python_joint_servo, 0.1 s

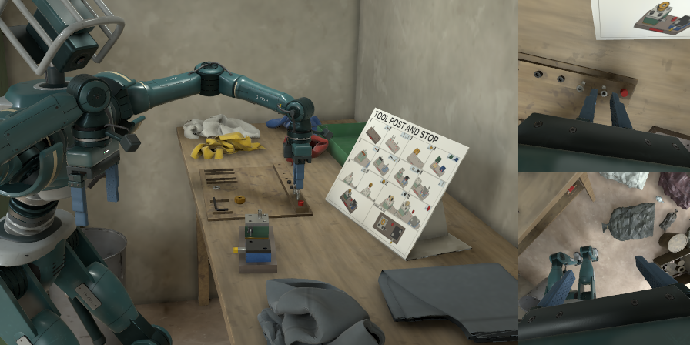R joints 135 81 -102 127 -64 111 -130, 290 -331 1059, 0 0 -100, 0 -100 0, 110. L joints 102 57 -113 78 -81 79 42, 519 399 874, 0 0 -100, 38 -93 0, 24. Torso joints 330. Base. Camera 857 -1369 1519, -24 92 -32, 97 25 0
right.servo_j([2.358, 1.418, -1.776, 2.222, -1.110, 1.945, -2.262])
right.gripper.move(0.110)
left.servo_j([1.784, 0.987, -1.972, 1.364, -1.409, 1.380, 0.725])
left.gripper.move(0.024)
torso.move(0.330)
base.move(0.000, 0.000, 0.000)

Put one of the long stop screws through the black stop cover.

left.servo_j([1.781, 0.986, -1.973, 1.364, -1.410, 1.377, 0.726])
